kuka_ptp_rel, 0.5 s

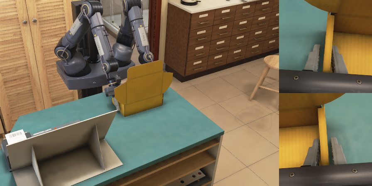R joints -51 52 -42 107 -1 4 23, 549 -74 908, 57 0 -83, 1 -100 1, 20. L joints -39 44 -38 112 -78 3 88, 548 155 907, 57 5 -82, 3 -100 -5, 20. Torso joints 518. Base. Camera 1795 -643 1884, -74 40 -54, 47 88 2

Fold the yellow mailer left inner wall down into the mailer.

R: PTP_REL {A1 -0.07, A2 0.10, A3 -0.02, A4 0.14, A5 0.04, A6 -0.19, A7 0.06}
L: PTP_REL {A1 1.15, A2 -1.46, A3 1.23, A4 0.18, A5 0.53, A6 -0.05, A7 -1.24}
